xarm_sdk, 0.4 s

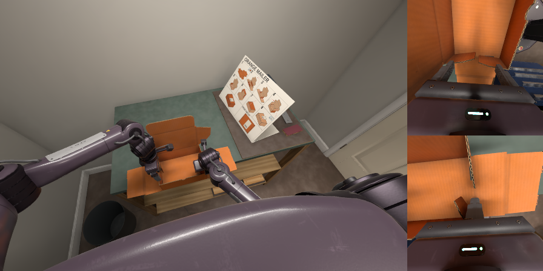R 417 -110 34, 24 -1 -97, -1 -100 0, 0. L 454 109 88, 2 0 -100, -100 1 -2, 98. Base. Head -16 56. Camera 121 -19 782, 54 -15 -83, -27 -96 0
right.set_servo_cartesian([417.4, -110.5, 34.4, 179.9, -13.9, -0.8])
right.set_gripper_position(0)
left.set_servo_cartesian([454.2, 109.4, 87.8, -178.9, -0.2, -90.8])
left.set_gripper_position(758)
base.move(0.0, 0.0, 0.0)
head.move(-15.9, 56.1)

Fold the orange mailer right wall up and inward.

right.set_servo_cartesian([405.9, -170.3, 42.7, 180.1, -30.7, -0.8])
right.set_gripper_position(309)
left.set_servo_cartesian([450.9, 111.1, 78.1, -180.0, 0.1, -90.6])
left.set_gripper_position(761)
base.move(0.1, 0.0, 0.0)
